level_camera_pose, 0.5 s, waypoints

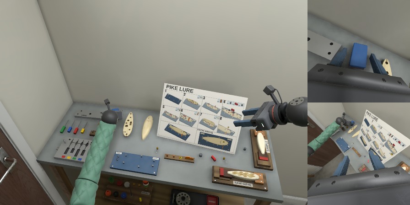R 306 635 598, -58 64 50, 66 0 75, 60. L -263 1000 1001, -6 62 79, 100 0 8, 70. Base. Camera 1879, -2 68 74, 100 3 0
R577659399442564550566500575060 L434750500494562579600500508070 B500500500

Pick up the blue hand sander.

R577659400 L434750500494562578600500508030
